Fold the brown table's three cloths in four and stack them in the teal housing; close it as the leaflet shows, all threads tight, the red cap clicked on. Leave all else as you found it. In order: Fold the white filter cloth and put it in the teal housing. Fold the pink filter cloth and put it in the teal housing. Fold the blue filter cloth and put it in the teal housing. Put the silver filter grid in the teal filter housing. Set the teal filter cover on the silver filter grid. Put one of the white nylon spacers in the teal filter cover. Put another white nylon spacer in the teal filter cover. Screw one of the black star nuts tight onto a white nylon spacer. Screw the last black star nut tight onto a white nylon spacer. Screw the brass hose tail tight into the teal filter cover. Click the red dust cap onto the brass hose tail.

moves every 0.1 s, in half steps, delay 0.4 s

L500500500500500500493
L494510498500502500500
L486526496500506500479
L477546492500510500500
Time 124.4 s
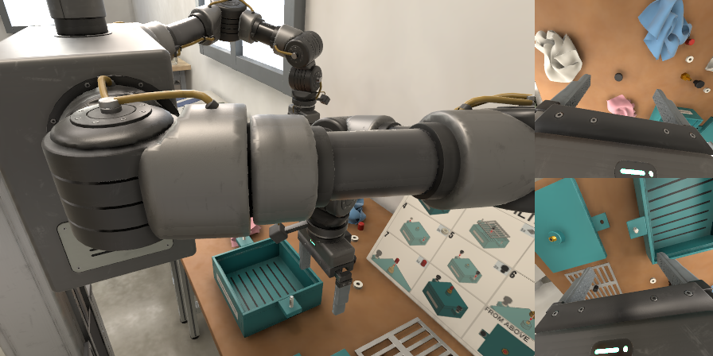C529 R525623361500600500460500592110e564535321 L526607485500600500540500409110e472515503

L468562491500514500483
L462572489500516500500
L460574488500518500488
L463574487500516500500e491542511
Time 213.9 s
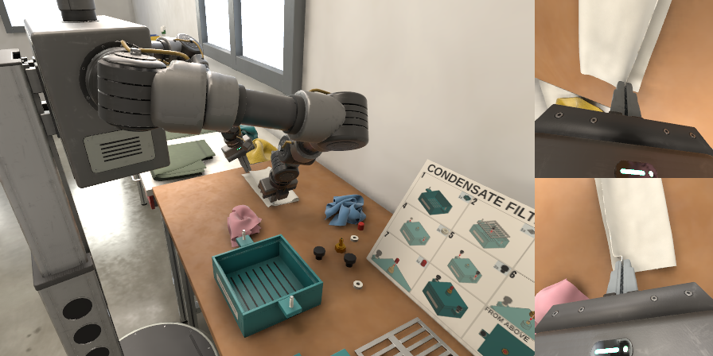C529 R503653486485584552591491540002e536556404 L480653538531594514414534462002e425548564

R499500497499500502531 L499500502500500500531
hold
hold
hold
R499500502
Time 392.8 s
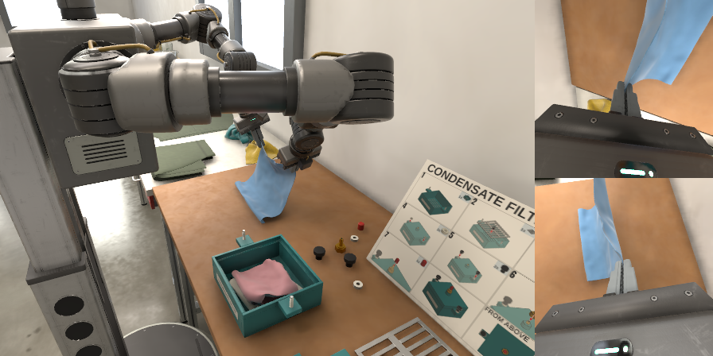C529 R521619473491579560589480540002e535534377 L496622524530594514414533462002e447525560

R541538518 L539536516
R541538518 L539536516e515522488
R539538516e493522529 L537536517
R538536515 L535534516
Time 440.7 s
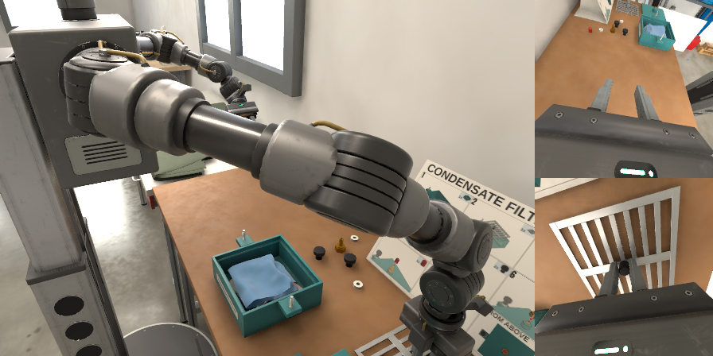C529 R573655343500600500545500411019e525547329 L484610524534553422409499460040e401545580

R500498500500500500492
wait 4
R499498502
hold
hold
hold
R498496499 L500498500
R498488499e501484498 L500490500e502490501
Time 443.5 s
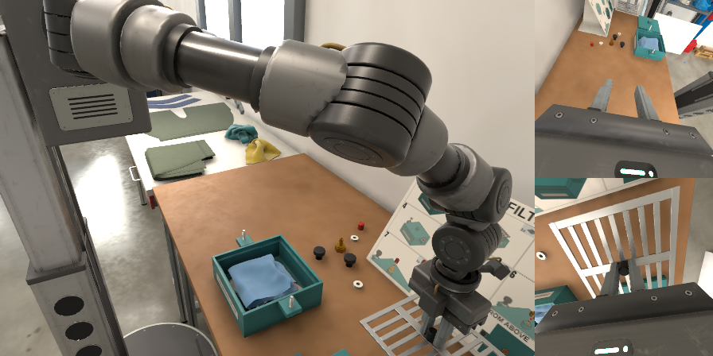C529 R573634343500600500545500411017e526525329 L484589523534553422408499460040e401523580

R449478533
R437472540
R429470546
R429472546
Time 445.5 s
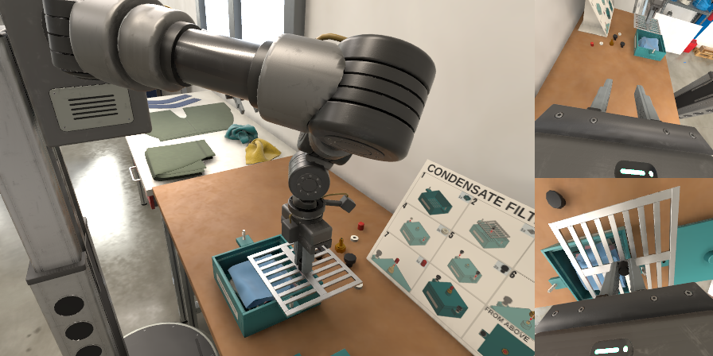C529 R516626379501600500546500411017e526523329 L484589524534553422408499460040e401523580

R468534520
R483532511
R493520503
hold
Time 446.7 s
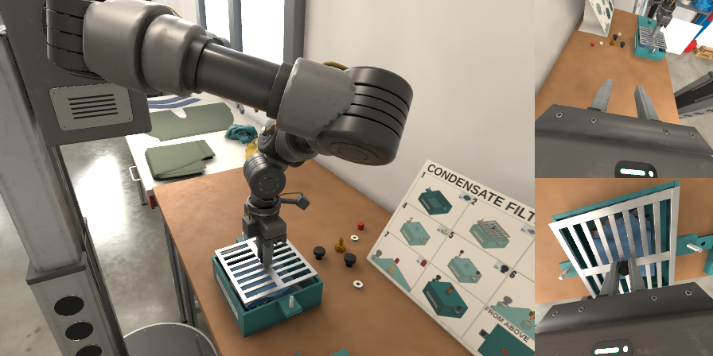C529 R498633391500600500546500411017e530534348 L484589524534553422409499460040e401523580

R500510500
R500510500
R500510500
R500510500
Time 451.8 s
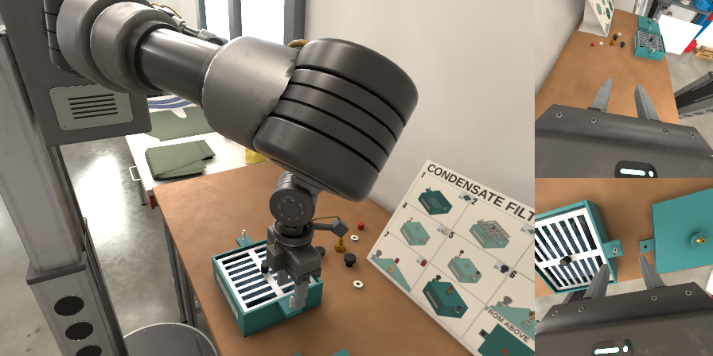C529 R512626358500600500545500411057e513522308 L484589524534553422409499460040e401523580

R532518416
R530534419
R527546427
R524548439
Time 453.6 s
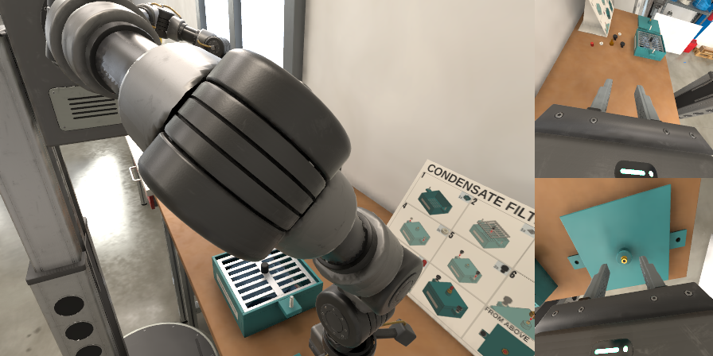C529 R527640318500600500545500411053e497522293 L484589524534553422409499460040e401523580

R500522500
hold
R499502502500500500497
R498500499500500500497
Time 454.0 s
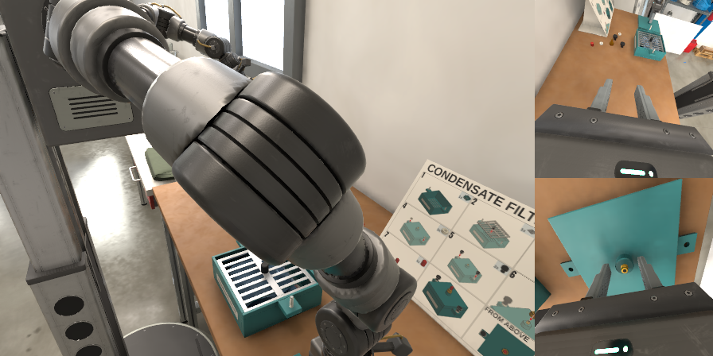C529 R527648318500600500545500411048e501526297 L484589524534553422409499460040e401523580

R500500500
hold
hold
hold
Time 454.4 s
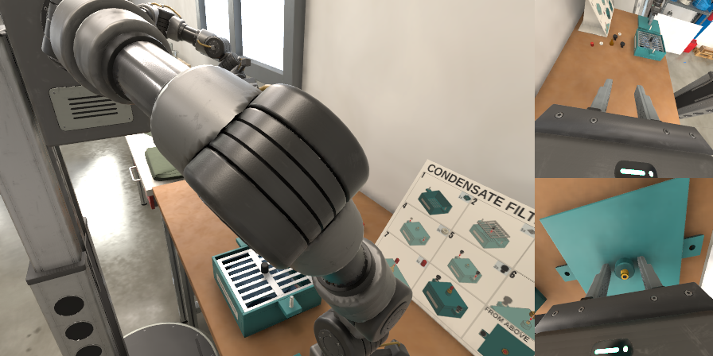C529 R527651318500600500545500411047e502528298 L484589524534553422409499460040e401523580

R500500500500500500460
R500500500500500500460
R499500502500500500468
hold
hold
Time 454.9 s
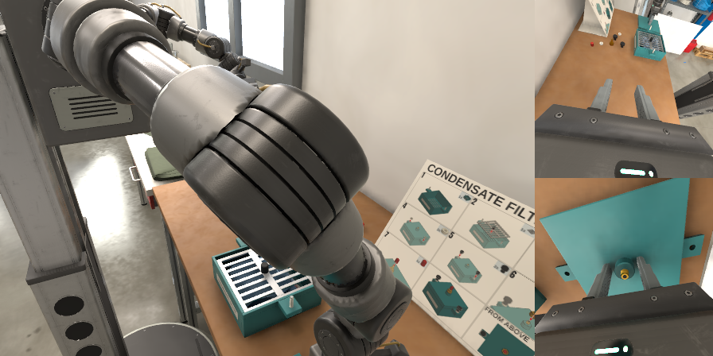C529 R527651318500600500545500411038e502528298 L484589524534553422409499460040e401523580

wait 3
R498484499
R498464499
R501442503
R497426508
R497420512
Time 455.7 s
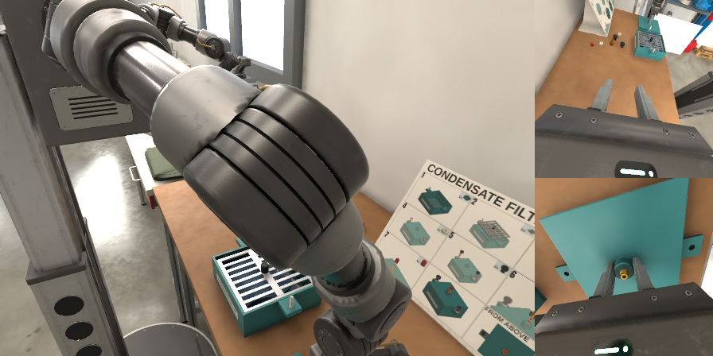C529 R527651318500600500545500411031e502528298 L484589524534553422409499460040e401523580

R496422514
R495424516
R493428517
R489442531
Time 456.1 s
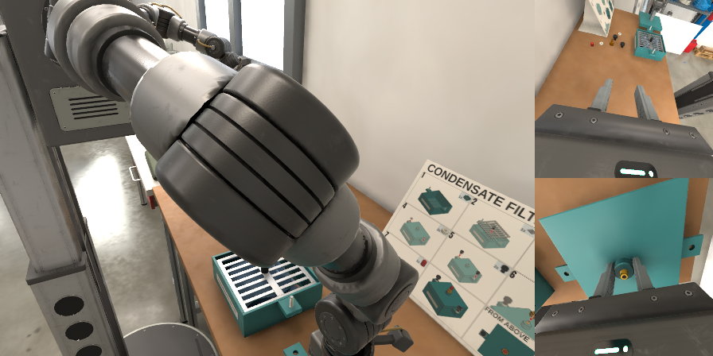C529 R527642318500600500545500411031e497523294 L485589523534553422408499460040e401523580

R482460548
R476478566
R474490572
R471498572501498503500e538504525
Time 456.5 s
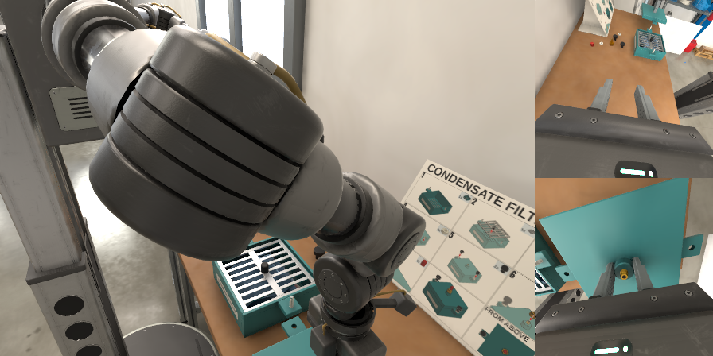C529 R526627321500600500545500411031e491518289 L485589524534553422408499460040e401523580

R473498571e543506533
R474496569e543506533
R470496571e546508540
R470496571
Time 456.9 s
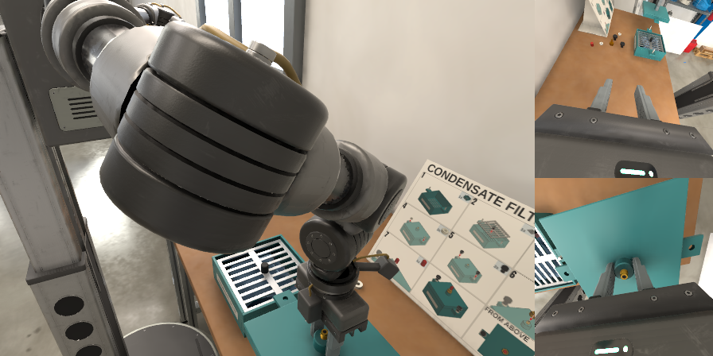C529 R522621332501600500545499411031e494518291 L484589524534553422409499460040e401523580

R471496572
R471498572
R473498571
R473496571
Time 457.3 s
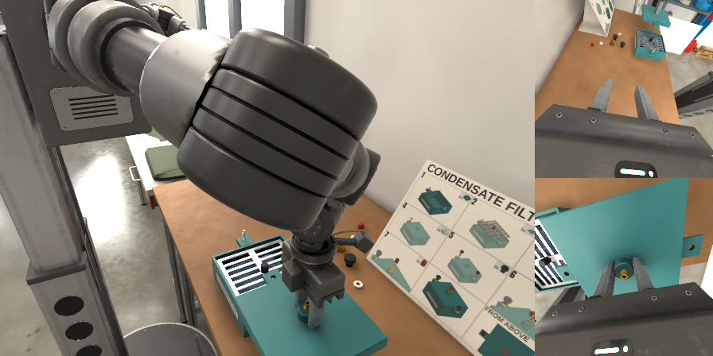C529 R516622346500600500546500411031e502519297 L485589523534553422408499460040e401523580

R471496569
R471496572e553512583
R471498572e551512586
R473496571e546512590
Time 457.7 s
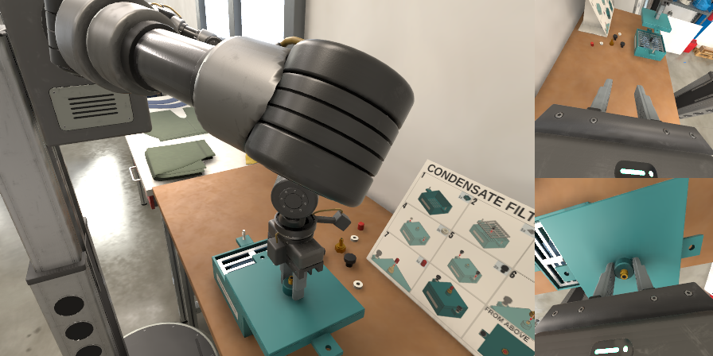C529 R511622361500600500546500411031e512522308 L485589524534553422409499460040e401523580

R471498569e540514591
R473500563e533512591
R477504557
R482510541
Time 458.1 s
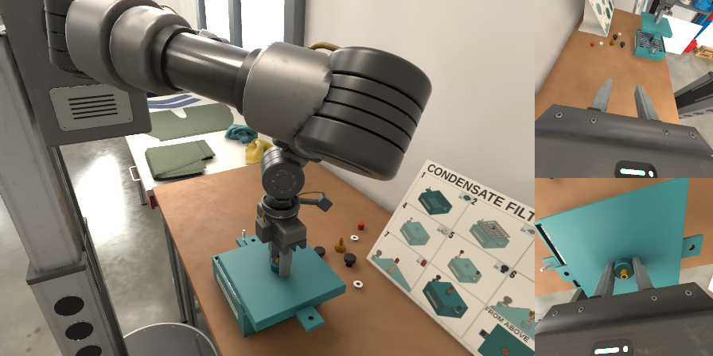C529 R505622375500600500546500411031e523525324 L484589523534553422409499460040e401523580

R487514527
hold
R498502503
R500498500
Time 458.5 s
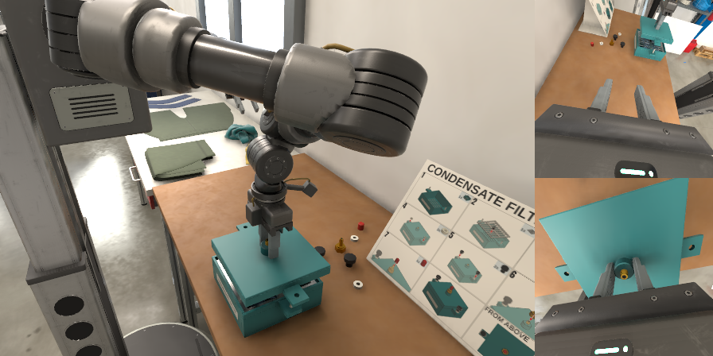C529 R500622388500600500546500411031e530528341 L485589524534553422409499460040e401523580

hold
hold
R500498500
R500502500
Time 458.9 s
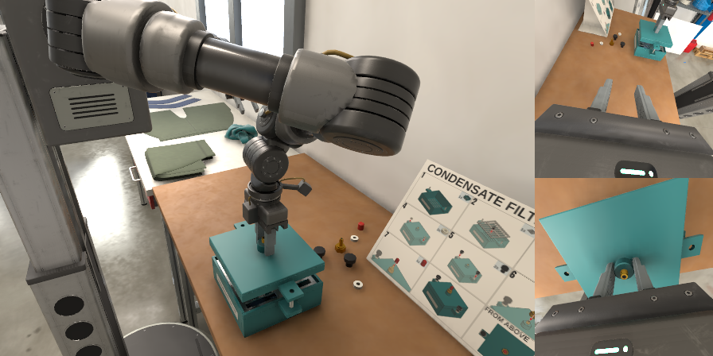C529 R498625391500600500546500411031e531531346 L485589524534553422409499460040e401523580

R500504500
R500506500498502499500
R502508501
R500510500
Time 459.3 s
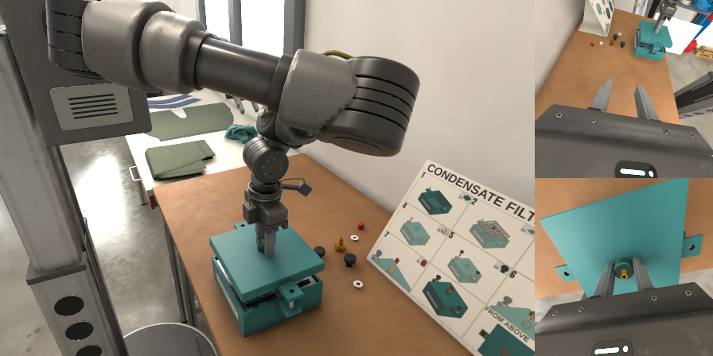C529 R498625392500600500546500411031e531531346 L485589524534553422409499460040e401523580

R500510500
R500508500
R500508500
R498508499
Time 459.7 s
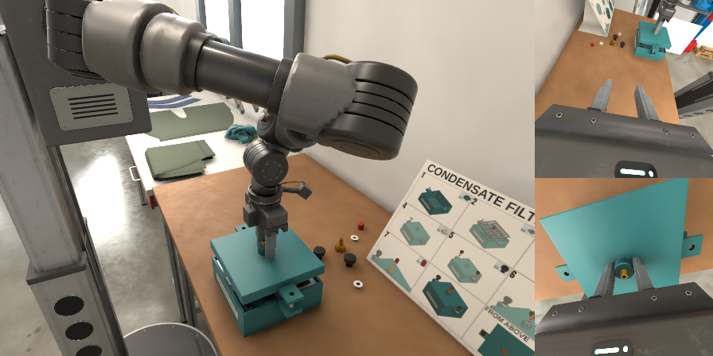C529 R499627392500600499545499411031e530532347 L485589524534553422409499460040e401523580

R498510499
R500510500501500498500
R499508502
R499508502
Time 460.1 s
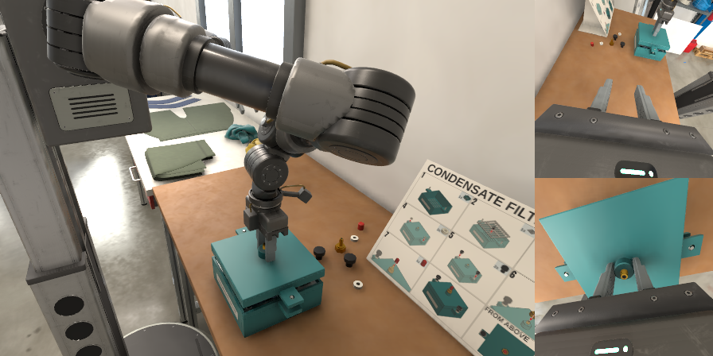C529 R499630392500600499545499411031e530534346 L485589524534553422409499460040e401523580

R498508499
R500508500
R500508500
R500506500
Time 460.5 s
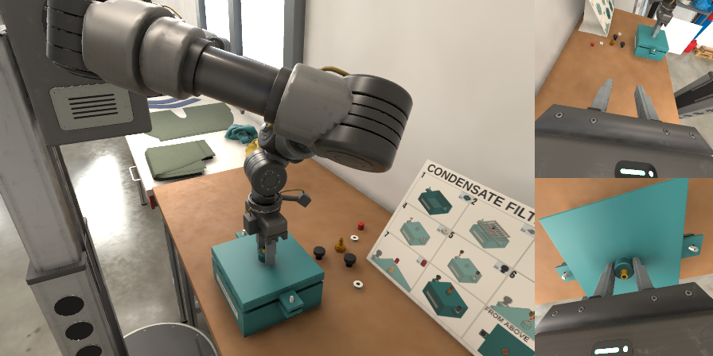C529 R499632392501600500545500411031e529536346 L485589524534553422409499460040e401523580

R500496500500500500500
hold
hold
R498498499
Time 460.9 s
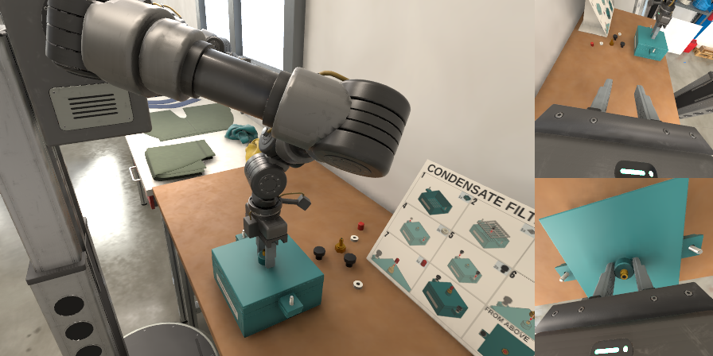C529 R499634392500600500545500411031e529537346 L484589524534553422409499460040e401523580

hold
hold
R500500500500500500515
hold
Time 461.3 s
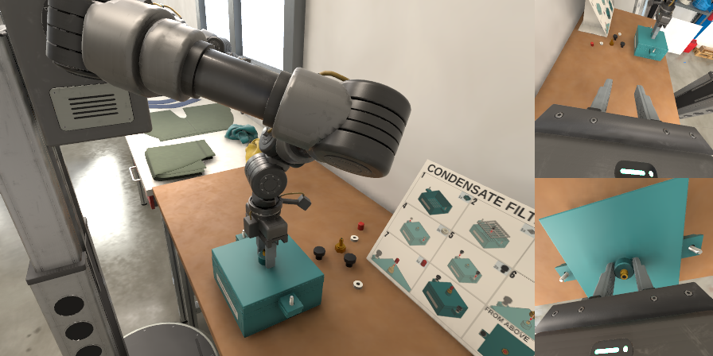C529 R499634392500600500545500411031e529537346 L485589524534553422409499460040e401523580

hold
hold
hold
hold
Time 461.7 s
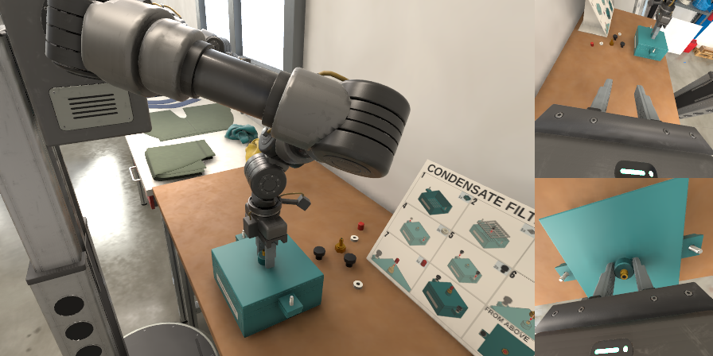C529 R499634392500600500545500411031e529537345 L484589524534553422408499460040e401523580

R498478499
R501458498
R507440500500494500500
R516440501499488502500
R529458503499476502500
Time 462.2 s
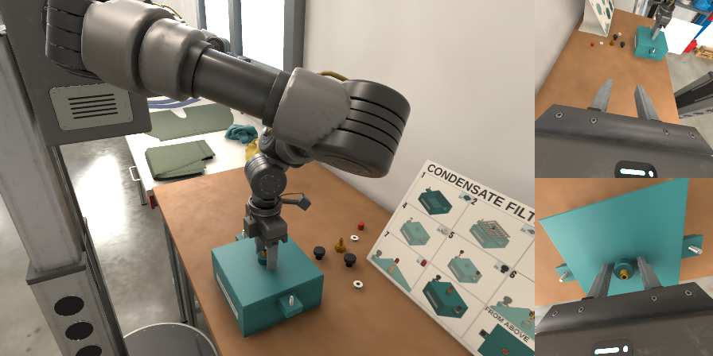C529 R499634392500600500545500411046e529537345 L484589524534553422409499460040e401523580

R539482502499468502497
R547498502500462500500
R548504503500462500500
R550504504500460500500
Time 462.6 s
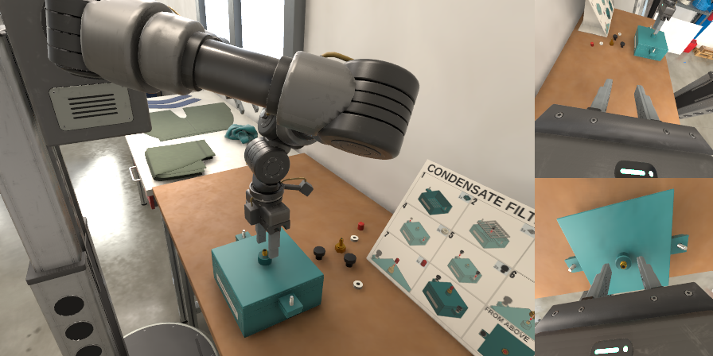C529 R500623392500600500549500413046e530530345 L484589524534553422408499460040e401523580

R550502504500460500500
R550502504501462498500e501486496
R550504504501462498500
R548504503500460500500
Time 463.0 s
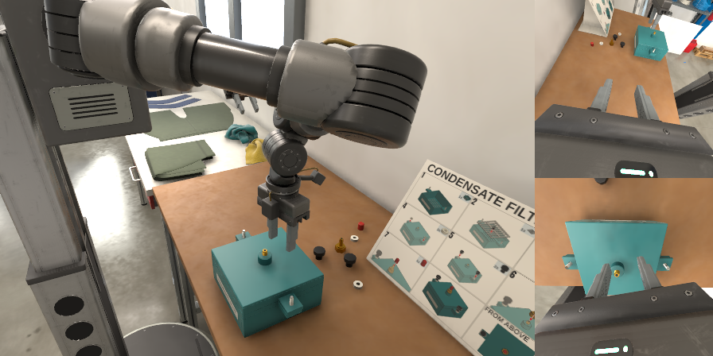C529 R509621392500600500568500427046e530527342 L484589524534553422409499460040e401523580

R548502503500460500497
R550502504500462500500
R550504504500462500500
R548506503500462500500
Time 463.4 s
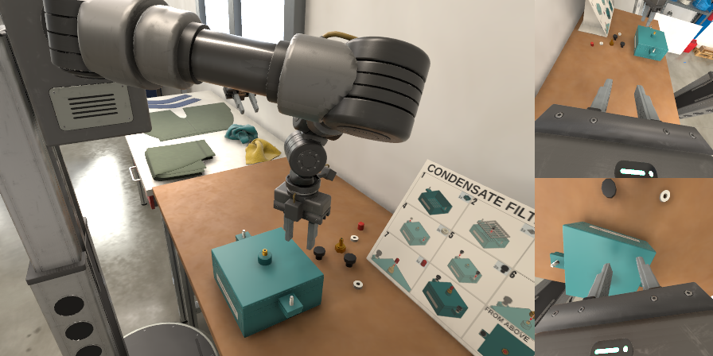C529 R520622393500600500587500451043e530524341 L484589524534553422409499460040e401523580

R546510504501460498500
R547524502501460498500
R549538501500460500500
R549552501500462500500
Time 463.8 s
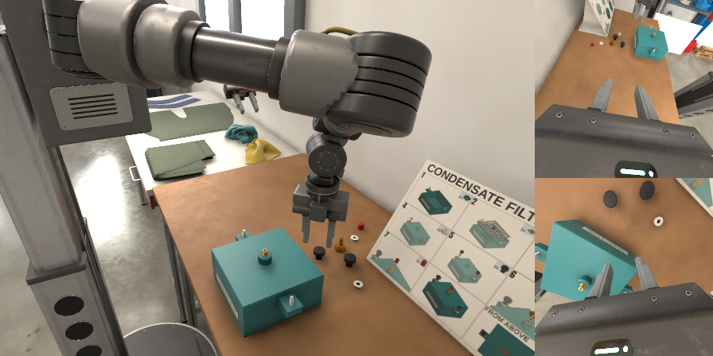C529 R529623394500600499596500473040e531523342 L484589524534553422409499460040e401523580

R549558501500462500497
R546564499501460498500
R545562501501460498500
R542558499501464498500e502526537
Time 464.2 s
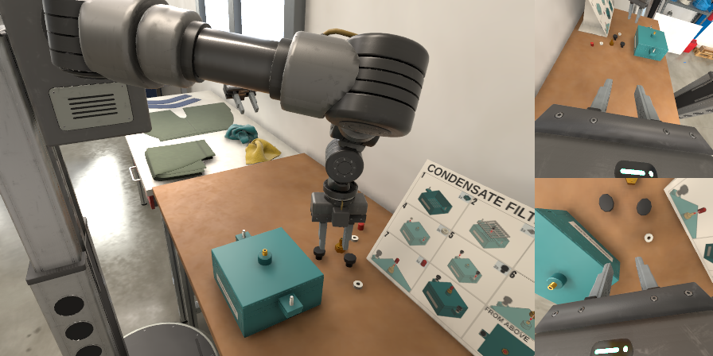C529 R538627395500600499600500500040e531525345 L484589524534553422409499460040e401523580

R538550501500468500500
R531540501500474500500
R523530501500482500500
R513516499501490498500
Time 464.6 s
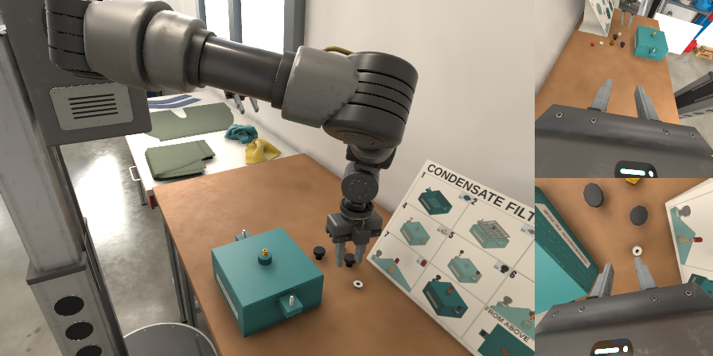C529 R548640395500600500596500527037e532531351 L484589524534553422409499460040e401523580

hold
hold
hold
hold
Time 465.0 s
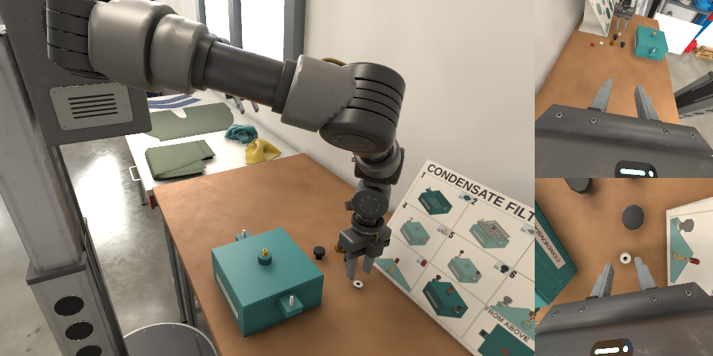C529 R554648395499600499590501544037e532535358 L484589524534553422409499460040e401523580

R500506500
R500512500500500500497
R499518502
R500522500
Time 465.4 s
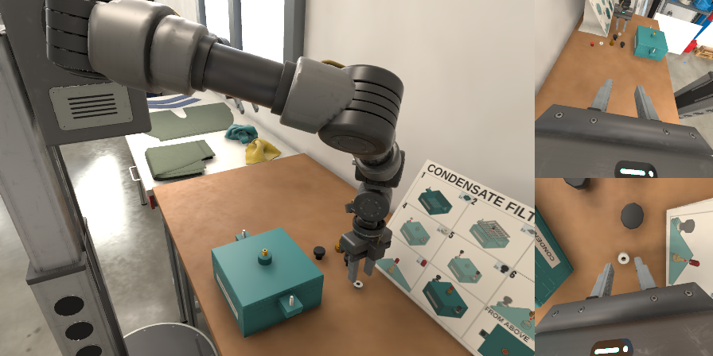C529 R555649395500600500589500546037e532536358 L484589524534553422409499460040e401523580

R500526500500502500497
R500526500
R499520502
R500512500
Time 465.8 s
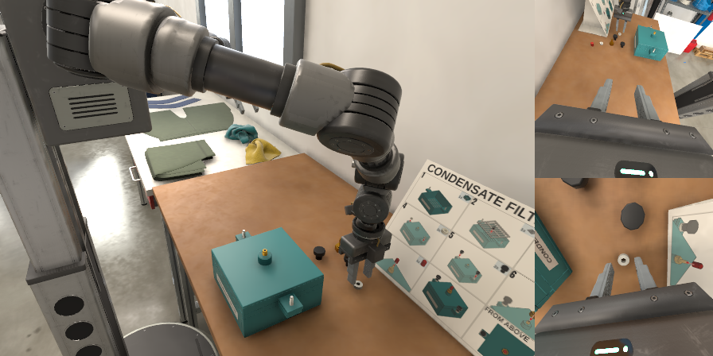C529 R555651395500600500589500546034e531537359 L484589524534553422409499460040e401523580

R498506499
hold
R500500500
hold
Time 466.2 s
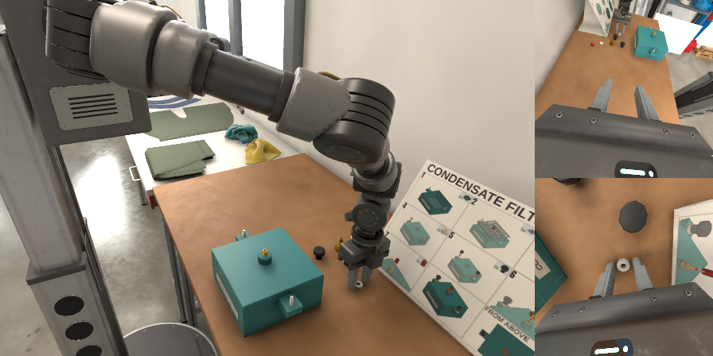C529 R555656395500600500589500545031e530541361 L484589524534553422409499460040e401523580

hold
R500500500500500500495
hold
hold
R500500500500500500495
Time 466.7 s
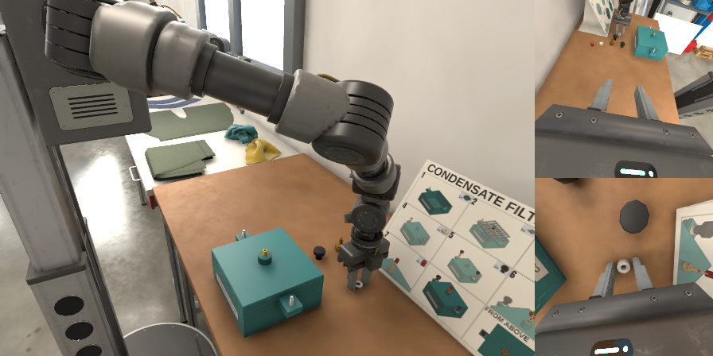C529 R555657395500600500589500545031e530541361 L484589524534553422409499460040e401523580

hold
R500500500500500500495
hold
hold
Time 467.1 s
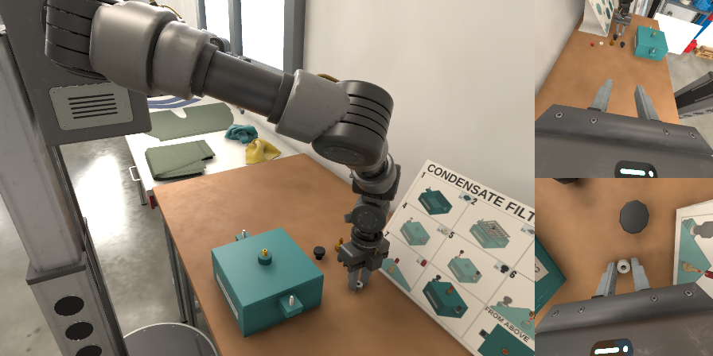C529 R555657395500600500589500545021e530541361 L484589524534553422409499460040e401523580

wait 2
R500482500
R498462499
R494440494500498500500
R484430487
R474428478
R465432472
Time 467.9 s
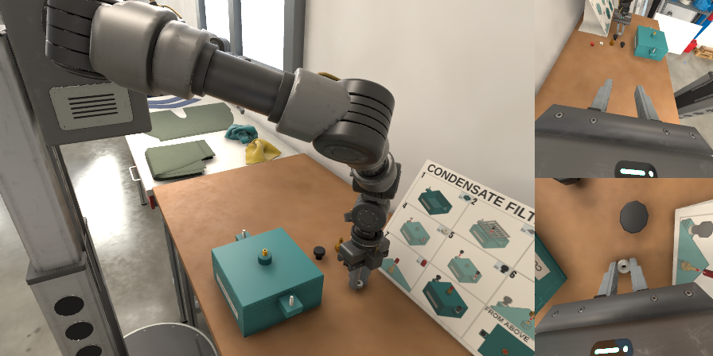C529 R555655395500600500589500545021e530541361 L485589524534553422409499460040e401523580

R462434467
R459436468
R454446465
R446458462
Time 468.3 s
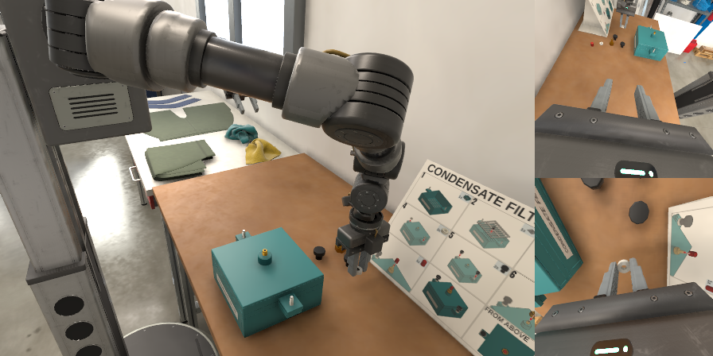C529 R551641392500600500589500546021e532531353 L484589524534553422408499460040e401523580

R439476458
R434492454
R433500453
R430502454e476498449
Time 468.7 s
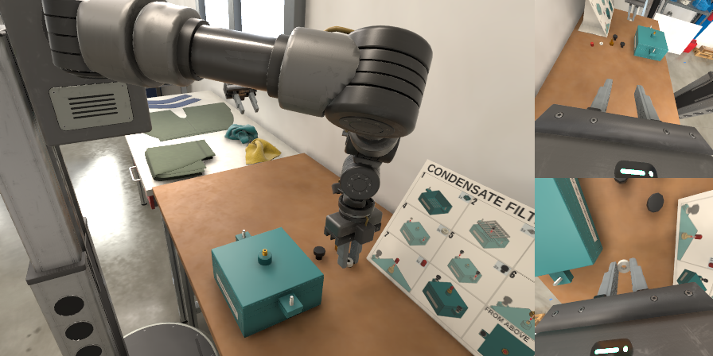C529 R542629385500600500589500546021e530522340 L484589524534553422408499460040e401523580

R430500454e475498450
R432500455e469510449
R437502458e465518444
R445506464
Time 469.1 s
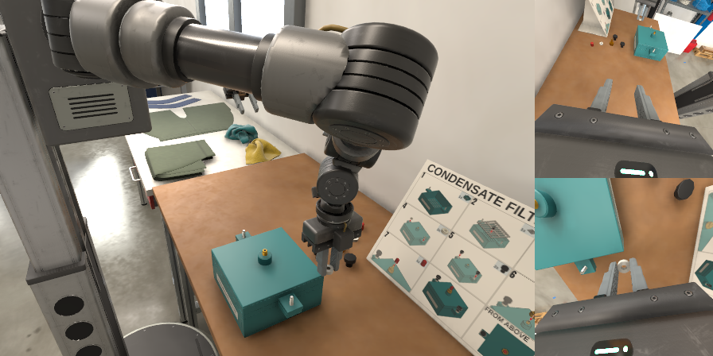C529 R529627376500600500589500546021e526521329 L484589524534553422408499460040e401523580

R463514473
R478520486
R492516494
hold
